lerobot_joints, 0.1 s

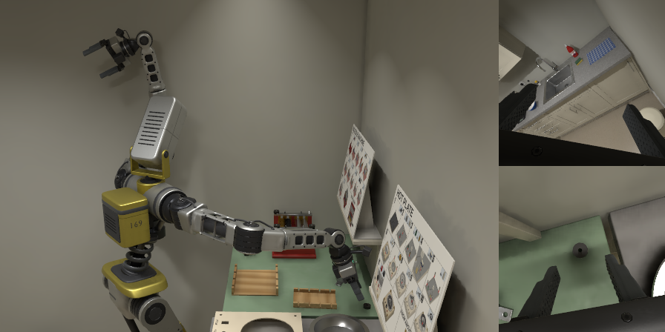R joints 104 85 -115 73 -100 58 35, 436 -657 925, 33 -28 -90, -67 -74 -1, 58. L joints 150 -9 12 42 14 104 120, -21 277 1624, -78 47 -42, 59 31 -75, 110. Torso joints 407. Base. Camera -745 -1627 1806, 58 76 -29, 79 -61 -1
{"right_j1.pos": 103.5, "right_j2.pos": 84.9, "right_j3.pos": -114.6, "right_j4.pos": 73.2, "right_j5.pos": -99.8, "right_j6.pos": 57.7, "right_j7.pos": 35.1, "right_grip.pos": 53, "left_j1.pos": 150.2, "left_j2.pos": -9.0, "left_j3.pos": 11.7, "left_j4.pos": 42.4, "left_j5.pos": 14.3, "left_j6.pos": 104.2, "left_j7.pos": 119.6, "left_grip.pos": 100, "t1.pos": 407.0, "forward.pos": 0.0, "left.pos": 0.0, "turn_left.pos": 0.0}

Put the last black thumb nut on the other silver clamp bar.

{"right_j1.pos": 103.2, "right_j2.pos": 84.7, "right_j3.pos": -114.7, "right_j4.pos": 72.8, "right_j5.pos": -99.5, "right_j6.pos": 57.3, "right_j7.pos": 34.7, "right_grip.pos": 49, "left_j1.pos": 150.2, "left_j2.pos": -9.0, "left_j3.pos": 11.7, "left_j4.pos": 42.4, "left_j5.pos": 14.3, "left_j6.pos": 104.2, "left_j7.pos": 119.6, "left_grip.pos": 100, "t1.pos": 407.0, "forward.pos": 0.0, "left.pos": -0.1, "turn_left.pos": 0.0}
